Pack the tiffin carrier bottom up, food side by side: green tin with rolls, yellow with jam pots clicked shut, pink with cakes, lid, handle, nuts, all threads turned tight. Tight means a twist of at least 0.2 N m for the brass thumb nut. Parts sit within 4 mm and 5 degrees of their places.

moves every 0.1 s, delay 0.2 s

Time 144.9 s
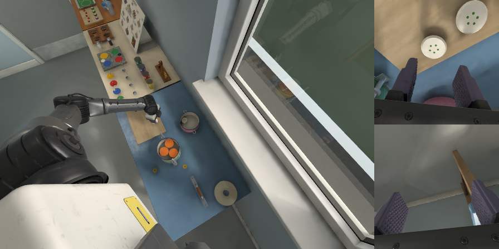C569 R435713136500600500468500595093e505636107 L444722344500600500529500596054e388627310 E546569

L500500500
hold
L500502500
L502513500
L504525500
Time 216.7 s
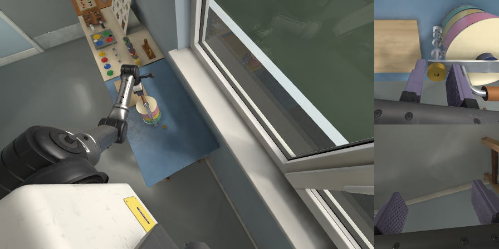C569 R438711138500600500468500595093e507635109 L427702381501600500530500405033e423648300 E546569

L500500500500501500496
hold
hold
hold
L500500500500500500496
hold
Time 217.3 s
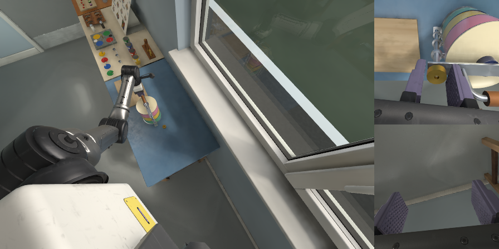C569 R438711138500600500468500595093e507635109 L427702381500600500530500405029e423648300 E546569

L500500500500500500496
hold
L500500500500500500496
hold
hold
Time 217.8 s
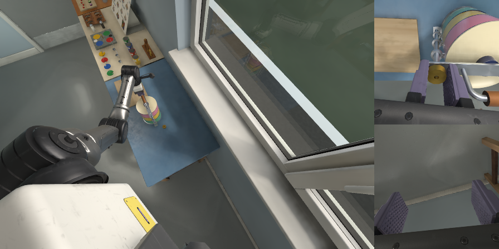C569 R438711138500600500468500595093e507635109 L427702381500600500530500405024e423648300 E546569

L500500500500522500500
L500500500500544500500
L500500500500554500500
L500500500500554500500
L500500500500555500500
L500500500500555500500
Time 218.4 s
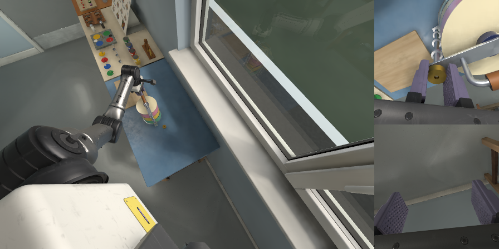C569 R438711138500600500468500595093e507635109 L427702381500600500472500404024e417646300 E546569

L500500500500554500500
L500500500500554500500
L500500500500555500500
L500499500500555500500
L500499500500555500500
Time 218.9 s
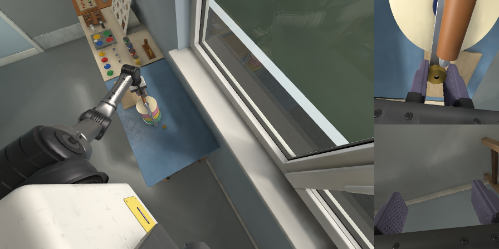C569 R438711138500600500468500595093e507635109 L427702381500600500402500480024e404640304 E546569

L500499500500554500500
L500499500500554500500
L500499500500555500500
L500499500500555500500
L500499500500555500500
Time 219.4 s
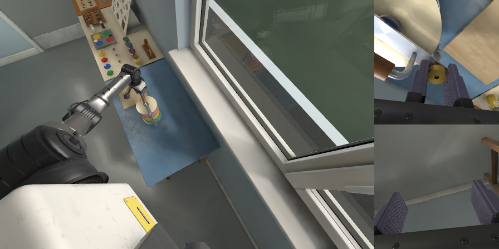C569 R438711138500600500468500595093e507635109 L427702381500600500429500570024e397633309 E546569

L500499500500555500500
L500499500500554500500
L500499500500554500500
L500499500500554500500
L500499500500555500500
